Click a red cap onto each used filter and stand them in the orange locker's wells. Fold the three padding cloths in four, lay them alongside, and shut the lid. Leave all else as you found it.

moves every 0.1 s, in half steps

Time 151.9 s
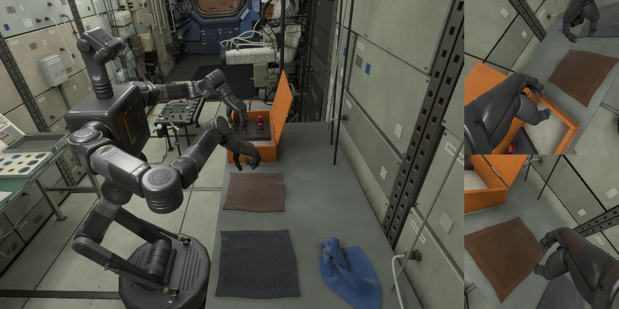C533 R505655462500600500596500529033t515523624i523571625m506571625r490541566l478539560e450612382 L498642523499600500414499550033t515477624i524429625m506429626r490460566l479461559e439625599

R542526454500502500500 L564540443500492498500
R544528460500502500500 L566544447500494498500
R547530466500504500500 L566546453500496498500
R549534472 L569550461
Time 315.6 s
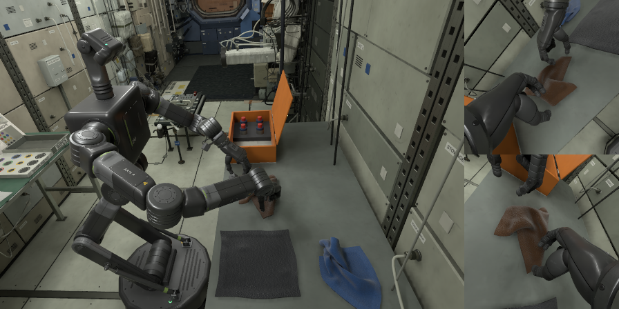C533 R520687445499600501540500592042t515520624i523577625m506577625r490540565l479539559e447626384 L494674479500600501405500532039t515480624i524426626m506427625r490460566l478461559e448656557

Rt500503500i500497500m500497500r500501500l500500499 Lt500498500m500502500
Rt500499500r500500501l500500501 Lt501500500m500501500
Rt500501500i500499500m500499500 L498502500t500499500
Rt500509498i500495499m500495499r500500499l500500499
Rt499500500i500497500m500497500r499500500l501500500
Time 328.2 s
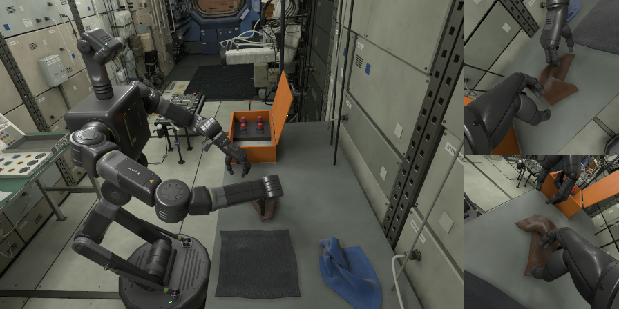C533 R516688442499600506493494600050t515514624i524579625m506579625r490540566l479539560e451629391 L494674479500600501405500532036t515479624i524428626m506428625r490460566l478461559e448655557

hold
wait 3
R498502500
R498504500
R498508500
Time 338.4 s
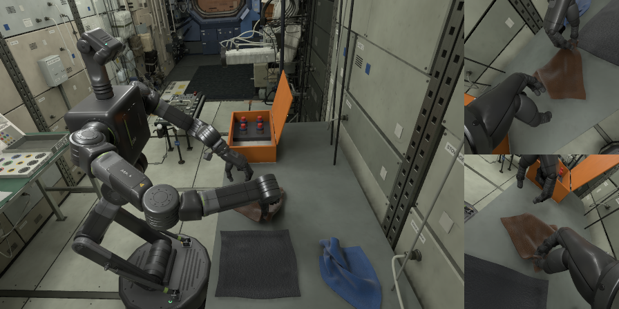C533 R519682430500600500515501599000t513535625i523550625m508550626r490543556l478542551e446626382 L496677470501600500402501518046t515484624i524422626m506422625r490460566l478461559e449657547

L504518444500472496500
L502520446500472496500
L504522450500476496500e502496438
L504528456498482498500e506488452
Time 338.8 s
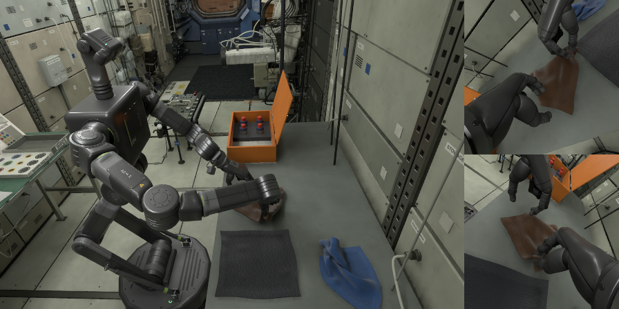C533 R519682430500600500515500599000t513535625i523550625m508550626r490543556l478542551e446626382 L497681459503600500400503500046t515484624i524422626m506422625r490460566l478461559e449658533

L505532464e511480470
L503534470500498498500e513478481
L501532478500500498500e512482488
L501526486e508488492
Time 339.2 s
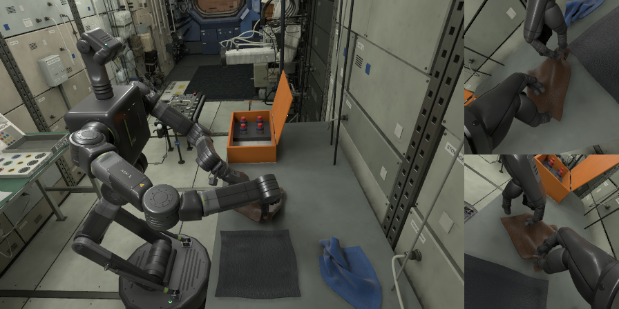C533 R519682430500600500515501599000t513535625i523550625m508550626r490543556l478542551e446626382 L498687453504600501400504498046t515484624i524422626m506422625r490460566l478461559e451654529

L500514494e506492496
hold
hold
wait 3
L498502502
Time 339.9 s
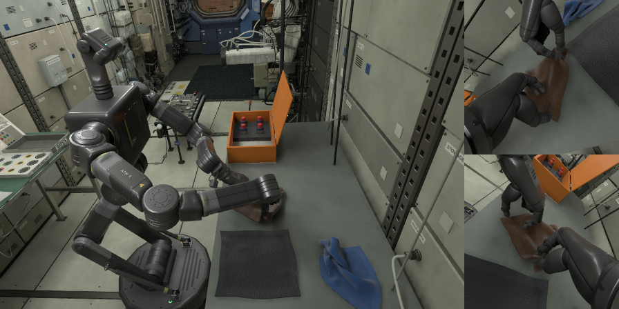C533 R519682430500600500515500599000t513535625i523550625m508550626r490543556l478542551e446626382 L498688452504600500400504498046t515484624i524422626m506422625r490460566l478461559e451653528

L498504502e506492500
L498506502e510488502
L500508502e510486504
L500510502e510486504
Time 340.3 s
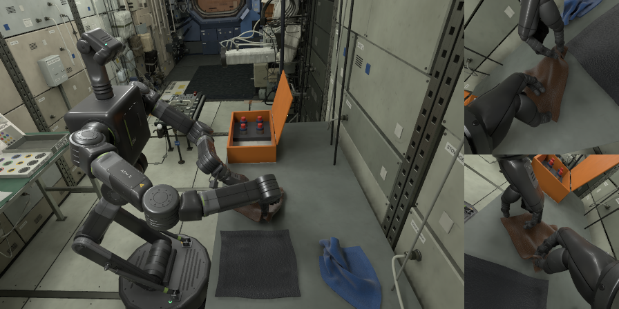C533 R519682430500600500515501599000t513535625i523550625m508550626r490543556l478542551e446626382 L498690452504600500400504498046t515484624i524422626m506422625r490460566l478461559e452652529

L498510502e510486504
L498510502e508488504
L498510502e508488502
L498512502e506492502
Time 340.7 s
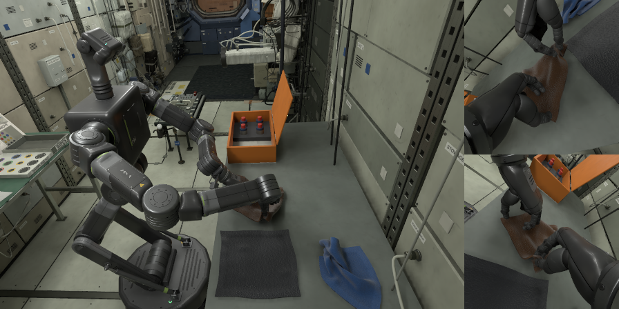C533 R519682430500600500515500599000t513535625i523550625m508550626r490543556l478542551e446625382 L498691452504600500400504498046t515484624i524422626m506422625r490460566l478461559e454650530

L498512502
L498510500
L498510500
L498512500
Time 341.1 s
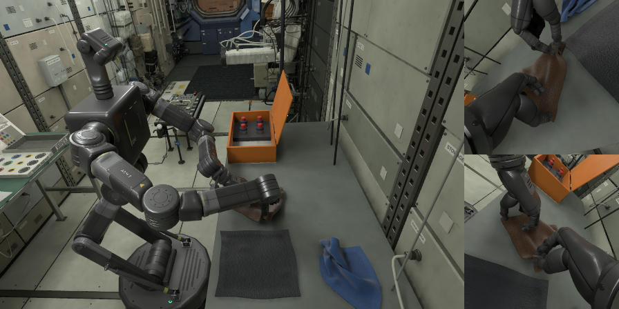C533 R519682430500600500515500599000t513535625i523550625m508550626r490543556l478542551e446626382 L498693452504600500400504498046t515484624i524422626m506422625r490460566l478461559e454650530

L498512502
L498512502
L498512502
L498512502
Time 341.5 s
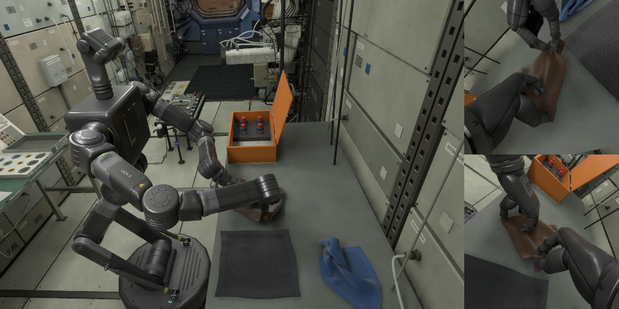C533 R519682430500600500515501599000t513535625i523550625m508550626r490543556l478542551e446626382 L498695452504600500400504498046t515484624i523422626m506422625r490460566l478461559e453651529

L498500502
Lt501501500
hold
hold
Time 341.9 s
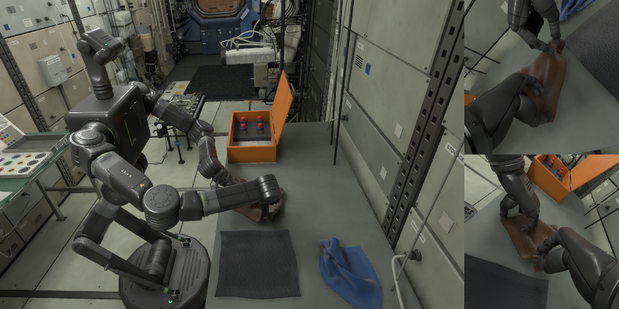C533 R519682430500600500515500599000t513535625i523550625m508550626r490543556l478542551e446626382 L498695452503600500400503498047t515484624i523422626m506422625r490460566l478461559e453651529

hold
hold
L498504502
hold
L498506502
L498506502
hold
L498508502t500501501i500501500
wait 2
Lt500496500i500505500m500504500
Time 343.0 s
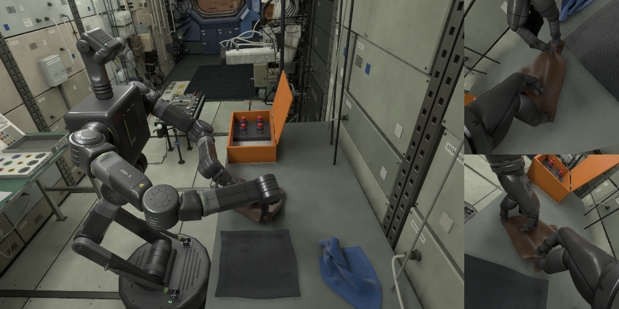C533 R519682430500600500515500599000t513535625i523550625m508550626r490543556l478542551e446626382 L498695452503600500400503498046t515484625i523422626m506422625r490460566l478461559e453651529

Lt500495500m500505500
Li500506500
L498506504t501494500i500506500m500505500
Li500506500m500505500
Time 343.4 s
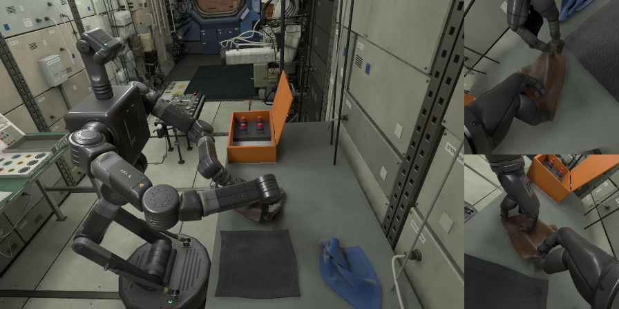C533 R519682430500600500515500599000t513535625i523550625m508550626r490543556l478542551e446626382 L498695452503600500400503498038t514481625i524429626m506428625r490460566l478461559e453651529

Lt501494499i500506499m500505500
L500508502t500494499i500506499m500505500
Lt500495500i500506500m500505500
Lt500496500m500505500
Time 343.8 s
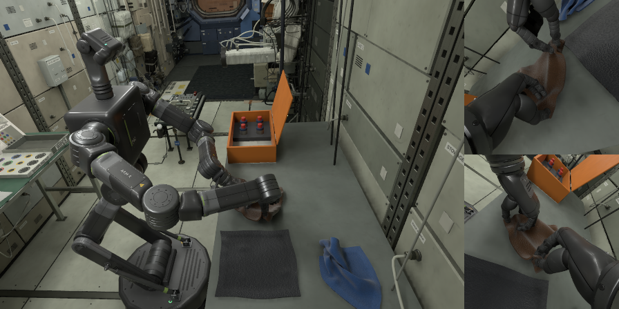C533 R519682430500600500515500599000t513535625i523550625m508551626r490543556l478542551e446626382 L498695452503600500400503498026t514475624i524435625m506434625r490460566l478461559e453651529

Lt501496500i500504500m500505500
Lt501495500i500506500m500505500
Li500506500m500505500
L496508504t500496500i500506500m500505500
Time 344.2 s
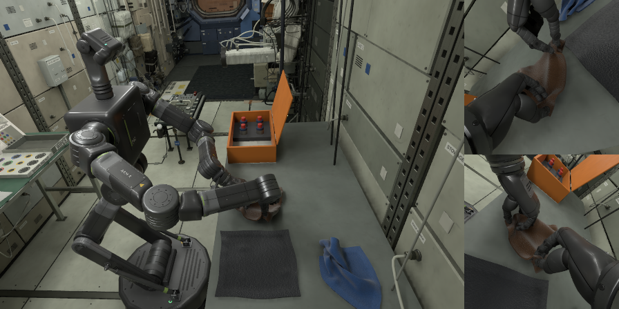C533 R519682430500600500515500599000t513535625i523550625m508551626r490543556l478542551e446626382 L498695452504600500400504498016t515471624i524440626m506440625r490460566l478461559e453651529

Lt500495500i500507499m500505500
Lt500495500i500507499m500505500
Lt500495500i499507499m500505500
Lt500495500i499507500m500506500
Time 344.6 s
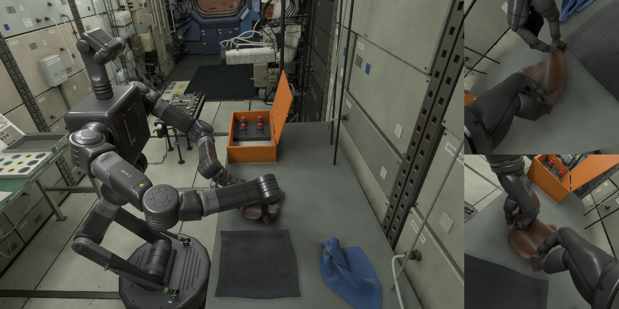C533 R519682430500600500515500599000t513535625i523550625m508551627r490543556l478542551e446626382 L498695452504600500400504498006t515466625i525445626m506445626r490460566l478461559e453651530

Lt500494500i499507499m500506500
Lt500493499m500507499
Lm500504498
Lt501488497i498507498m499507497r500500498l501500498
Lt501483495i497509497m499509496r500500497
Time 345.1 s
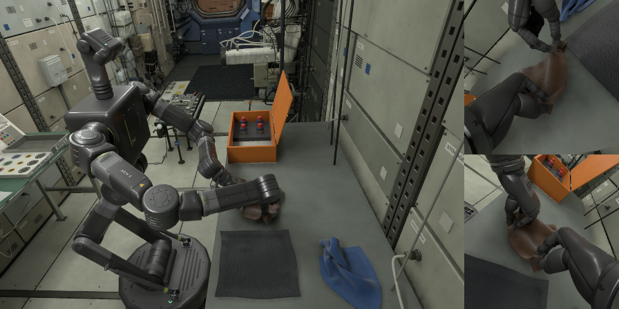C533 R519682430500600500515500599000t513535625i523550625m508551627r490543556l478542551e446626382 L498695452504600500400504498003t515466626i525448626m507447627r490459566l479461559e453651530

Ll501500497
Lr500500497
Lr500500497l500500498
Ll500500498
Lr500500497l500500498
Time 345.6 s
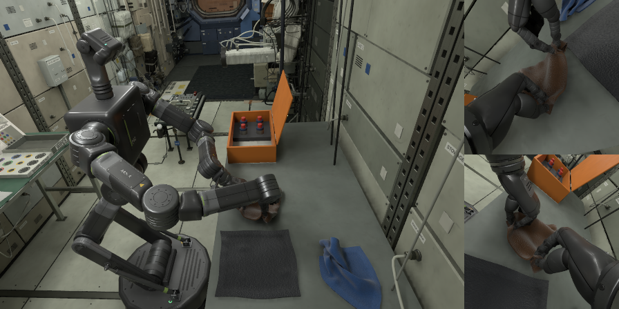C533 R519682430500600500515500599000t513535625i523550625m508551627r490543556l478542551e446626382 L498695452504600500400504498003t515466626i525449626m508448627r490460561l479460555e453651529

L496508502t502478493i496511496m498511495l500499498
Lt502472489i495514494m497514492r500499497l500499498
Ll500499498
Lt503471489i497515494r500499498l500499498
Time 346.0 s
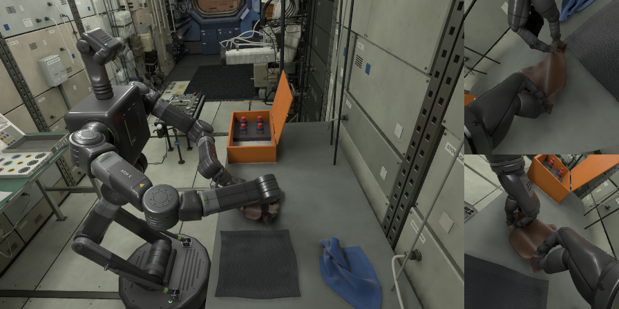C533 R519682430500600500515500599000t513535625i523550625m508551627r490543556l478542551e446626382 L498695452504600500400504498002t515465626i522448626m509449626r490459558l478459552e453651529

Lm496513493
Lr499499499l500499499
L498506502
Lt501470488m496514492r500499499
Lr500499499
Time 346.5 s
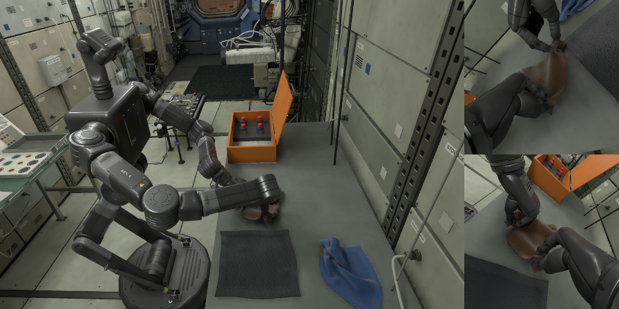C533 R519682430500600500515500599000t513535625i523550625m508551627r490543556l478542551e446626382 L498695452504600500400504498002t517466626i527450626m508448627r490458557l478458551e453651529

hold
hold
Lm499515492
hold
hold
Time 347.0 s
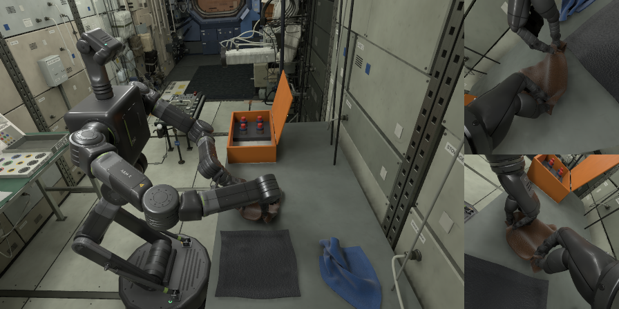C533 R519682430500600500515500599000t513535625i523550625m508551627r490543556l478542551e446626382 L498695452504600500400504498002t517466626i527450625m507449627r490457556l478458551e453651529

hold
hold
hold
hold
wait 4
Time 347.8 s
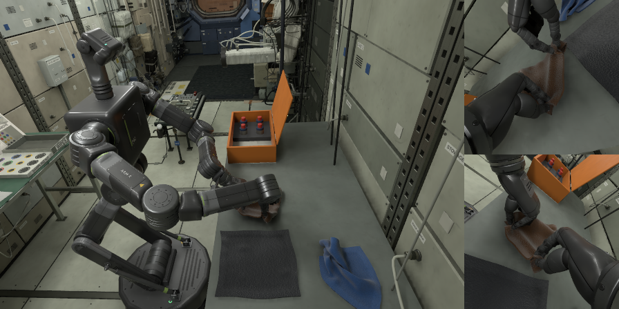C533 R519682430500600500515500599000t513535625i523550625m508551627r490543556l478542551e446626382 L498694452504600500400504498002t516467626i527451625m507449626r490457556l478458551e453651529

hold
hold
hold
hold
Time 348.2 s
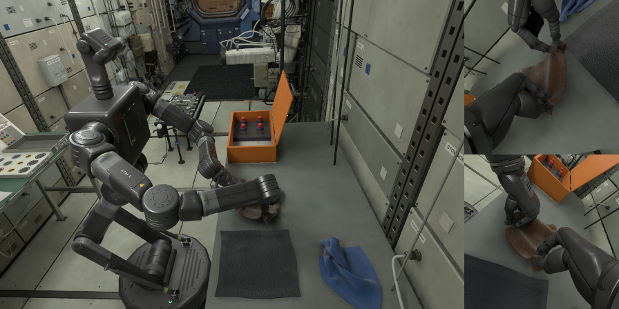C533 R519682430500600500515500599000t513535625i523550625m508551627r490543556l478542551e446626382 L498695452504600500400504498002t516467626i527452625m507449626r490457556l478458551e453651529

hold
hold
hold
hold
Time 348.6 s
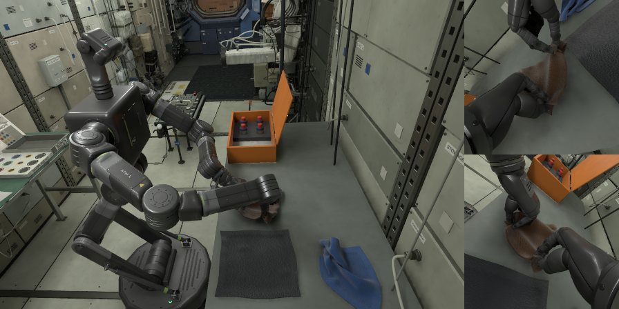C533 R519682430500600500515500599000t513535625i523550625m508551627r490543556l478542551e446626382 L498695452504600500400504498002t516467626i527452625m507449626r490457556l478458551e453651529

hold
hold
hold
hold
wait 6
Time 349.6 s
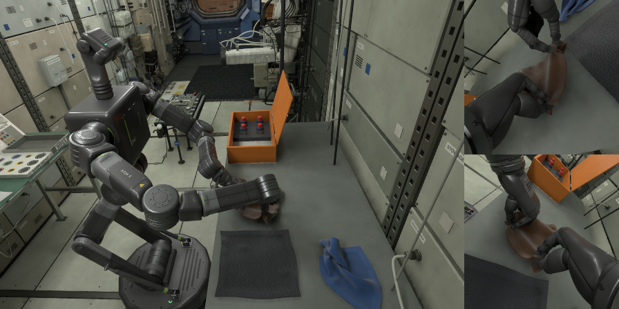C533 R519682430500600500515500599000t513535625i523550625m508551627r490543556l478542551e446626382 L498695452504600500400504498002t516467626i527452625m507449626r490457556l478458551e453651529

hold
hold
hold
hold
hold
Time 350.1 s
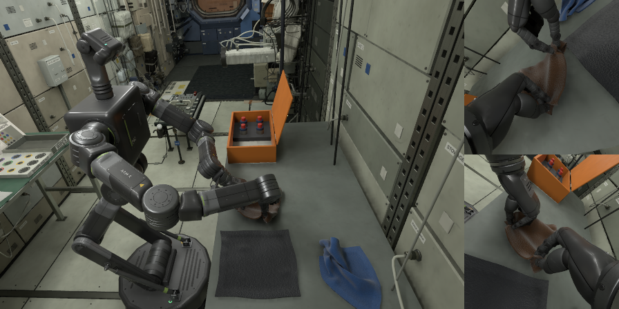C533 R519682430500600500515500599000t513535625i523550625m508551627r490543556l478542551e446626382 L498695452504600500400504498002t516467626i527452625m507449626r490457556l478458551e453651529

hold
hold
hold
hold
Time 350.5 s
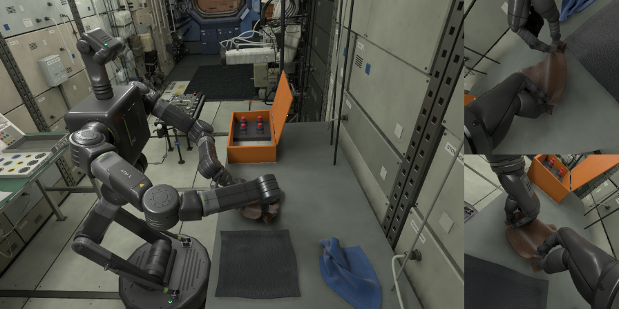C533 R519682430500600500515500599000t513535625i523550625m508551627r490543556l478542551e446626382 L498695452504600500400504498002t516467626i527452625m507449626r490457556l478458551e453651529

hold
hold
hold
hold
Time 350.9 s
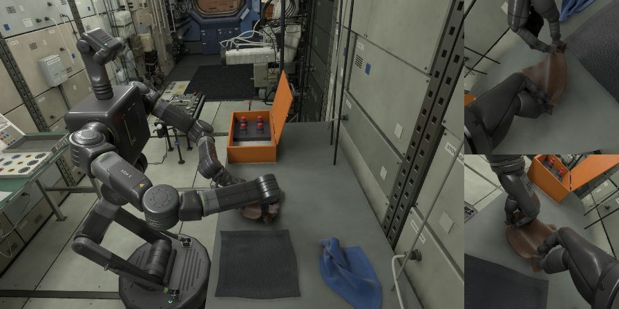C533 R519682430500600500515500599000t513535625i523550625m508551627r490543556l478542551e446626382 L498695452504600500400504498002t516467626i527452625m507449626r490457556l478458551e453651529

hold
hold
hold
hold
hold
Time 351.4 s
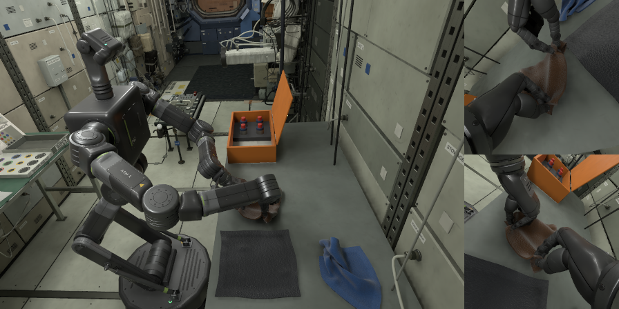C533 R519682430500600500515500599000t513535625i523550625m508551627r490543556l478542551e446626382 L498695452504600500400504498002t516467626i527452625m507449626r490457556l478458551e453651529

hold
hold
hold
hold
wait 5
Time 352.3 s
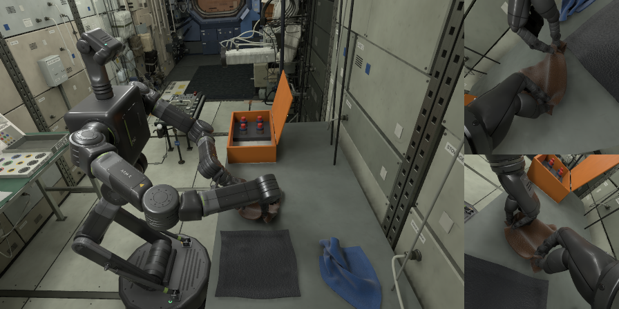C533 R519682430500600500515500599000t513535625i523550625m508551627r490543556l478542551e446626382 L498694452504600500400504498002t516467626i527452625m507449626r490457556l478458551e453651529

hold
hold
hold
hold
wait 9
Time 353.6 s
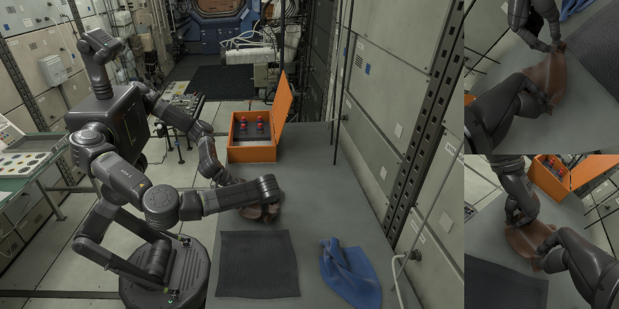C533 R519682430500600500515500599000t513535625i523550625m508551627r490543556l478542551e446626382 L498695452504600500400504498002t515468626i526452625m507450626r490457556l478458551e453651529

R500494504 L498498508500502502500
R500486506 L498488512500504502500
R500476510500498498500 L503472516500504504500
R500468512 L505460520500506504500
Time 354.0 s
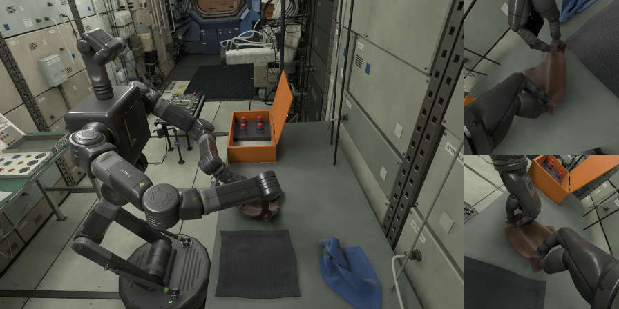C533 R519679431500600500514500599000t513535625i523550625m508551627r490543556l478542551e446625382 L498691454502600500400502500002t515468626i526452625m507450626r490457556l478458551e454650531

R503462514 L509454524500508504500
R503458518 L513452528500512502500
R503458520500502500500 L515452529500518502500
R503458520500504500500 L517454529500522502500
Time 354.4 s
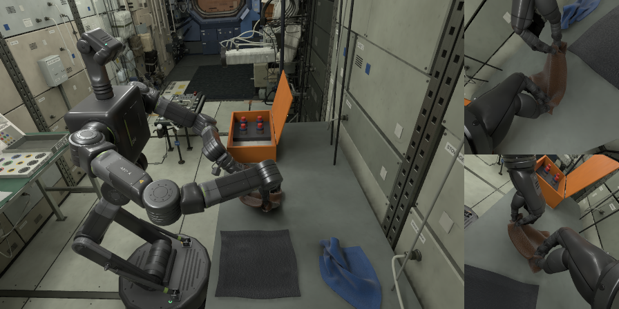C533 R520670434500600500515500599000t513535625i523550625m508551627r490543556l478542551e448622382 L501681459500600500400500510002t516468626i526452625m507450626r490457556l478458551e457646537

R503460520500504500500 L517454529500524500500e518466541
R503460520500504500500 L517452531500524500500
R503458520500504500500 L519448531500524500500
R503460522500504500500 L519450533500522500500
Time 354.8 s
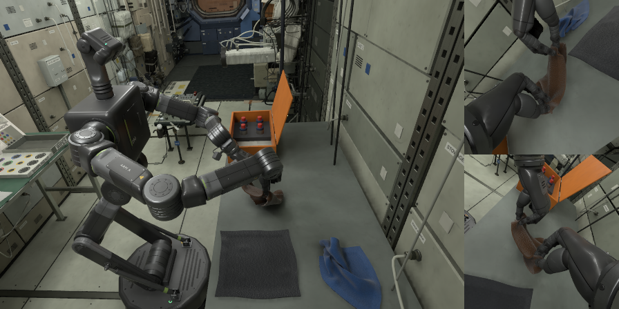C533 R521662438500600500518500598000t513535625i523550625m508551627r490543556l478542551e449618383 L505672464500600500403500526002t516468626i526452625m507450626r490457556l478458551e460640545

R505460524500504500500 L519450531500522500500
R507462524500504500500 L521450533500522500500
R509464524500506500500e510474512 L521452531500520500500
R511462524500508500500 L525454533500520500500
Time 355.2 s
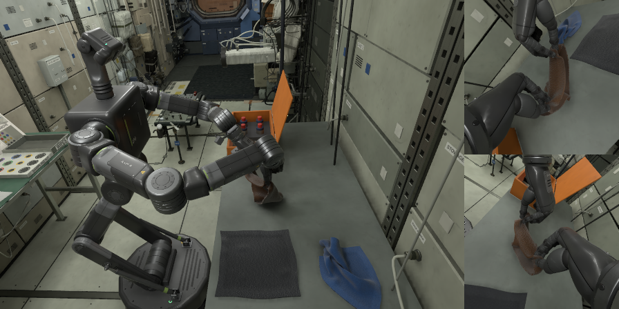C533 R523655442500600500521500598000t513535625i523550625m508551627r490543556l478542551e451614385 L510662470500600500408500539002t516468626i526452625m507450626r490457556l478458551e462635552

R511464526500508500500 L527456533500520500500
R513466526500508500500 L529456533500518500500
R513466526500508498500 L533458533500518500500
R515466525500508498500 L533458531498518500500
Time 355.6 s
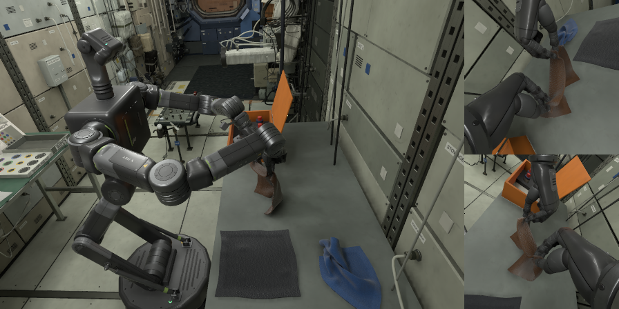C533 R526648447500600500527500596000t513535625i523550625m508551627r490543556l478542551e453610388 L516653477500600500414500551002t517468626i526452625m507450626r490457556l478458551e463629557

R515466527500508500500 L533460533498518500500
R515466525500508500500 L531458531500518500500
R515466525500508500500 L533458531500518500500
R519466521500508498500 L533458531500518500500
